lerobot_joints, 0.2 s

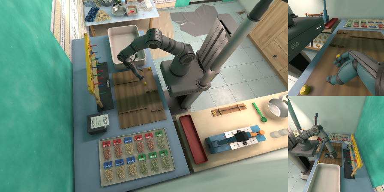R joints 3 51 -21 97 28 80 -106, 324 -70 60, -69 -17 -70, 5 96 -28, 40, tips 13 13 104, 18 65 105, 3 65 106. Torso joints 540. Base. Camera 492 569 1001, -13 -42 -90, -97 23 3
{"j1.pos": 3.0, "j2.pos": 50.7, "j3.pos": -20.6, "j4.pos": 96.9, "j5.pos": 28.2, "j6.pos": 80.5, "j7.pos": -105.8, "grip.pos": 49, "thumb_x.pos": 12.6, "thumb_y.pos": 13.1, "thumb_z.pos": 104.4, "index_x.pos": 17.6, "index_y.pos": 65.3, "index_z.pos": 105.3, "middle_x.pos": 3.1, "middle_y.pos": 65.4, "middle_z.pos": 105.7, "t1.pos": 539.9, "forward.pos": 0.0, "left.pos": 0.0, "turn_left.pos": 0.0}

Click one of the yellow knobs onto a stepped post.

{"j1.pos": -6.7, "j2.pos": 45.4, "j3.pos": -26.4, "j4.pos": 104.2, "j5.pos": 28.5, "j6.pos": 70.2, "j7.pos": -85.1, "grip.pos": 50, "thumb_x.pos": 12.8, "thumb_y.pos": 12.6, "thumb_z.pos": 104.4, "index_x.pos": 17.6, "index_y.pos": 65.4, "index_z.pos": 105.2, "middle_x.pos": 3.2, "middle_y.pos": 65.5, "middle_z.pos": 105.7, "t1.pos": 539.8, "forward.pos": 0.0, "left.pos": -0.1, "turn_left.pos": 0.0}
